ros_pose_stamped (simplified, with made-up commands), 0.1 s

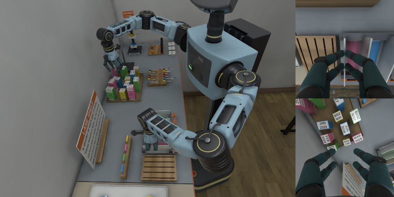R 479 -338 1055, 0 0 -100, -68 73 0, 41, tips 19 -29 131, 19 29 131, -19 29 131, -19 -29 131. L 414 134 867, 0 0 -100, -37 -93 0, 0, tips 19 6 130, 19 -7 130, -19 -7 130, -19 6 130. Base. Camera 490 596 1656, -14 -70 -70, -95 30 -12
right_pose: {position: {x: 0.4790, y: -0.3381, z: 1.0549}, orientation: {x: -0.365, y: 0.931, z: 0.000, w: 0.001}}
right_gripper: {position: 0.0415}
right_thumb: {thumb_x: 0.0186, thumb_y: -0.0290, thumb_z: 0.1314}
right_index: {index_x: 0.0186, index_y: 0.0287, index_z: 0.1309}
right_middle: {middle_x: -0.0186, middle_y: 0.0287, middle_z: 0.1309}
right_ring: {ring_x: -0.0186, ring_y: -0.0286, ring_z: 0.1309}
left_pose: {position: {x: 0.4137, y: 0.1335, z: 0.8668}, orientation: {x: -0.982, y: 0.190, z: -0.001, w: 0.001}}
left_gripper: {position: 0.0000}
left_thumb: {thumb_x: 0.0185, thumb_y: 0.0062, thumb_z: 0.1299}
left_index: {index_x: 0.0186, index_y: -0.0071, index_z: 0.1299}
left_middle: {middle_x: -0.0186, middle_y: -0.0069, middle_z: 0.1304}
left_ring: {ring_x: -0.0186, ring_y: 0.0064, ring_z: 0.1302}
base: {forward: 0.0000, left: 0.0000, turn_left: 0.000}

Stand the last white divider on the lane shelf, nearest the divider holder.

right_pose: {position: {x: 0.4796, y: -0.3733, z: 1.0399}, orientation: {x: -0.365, y: 0.931, z: -0.006, w: 0.014}}
right_gripper: {position: 0.0419}
right_thumb: {thumb_x: 0.0186, thumb_y: -0.0293, thumb_z: 0.1314}
right_index: {index_x: 0.0186, index_y: 0.0292, index_z: 0.1315}
right_middle: {middle_x: -0.0186, middle_y: 0.0292, middle_z: 0.1315}
right_ring: {ring_x: -0.0186, ring_y: -0.0292, ring_z: 0.1316}
left_pose: {position: {x: 0.4135, y: 0.1345, z: 0.8649}, orientation: {x: -0.982, y: 0.190, z: 0.000, w: 0.001}}
left_gripper: {position: 0.0005}
left_thumb: {thumb_x: 0.0185, thumb_y: 0.0037, thumb_z: 0.1284}
left_index: {index_x: 0.0186, index_y: -0.0031, index_z: 0.1274}
left_middle: {middle_x: -0.0186, middle_y: -0.0024, middle_z: 0.1279}
left_ring: {ring_x: -0.0186, ring_y: 0.0019, ring_z: 0.1277}
base: {forward: 0.0001, left: 0.0001, turn_left: 0.000}
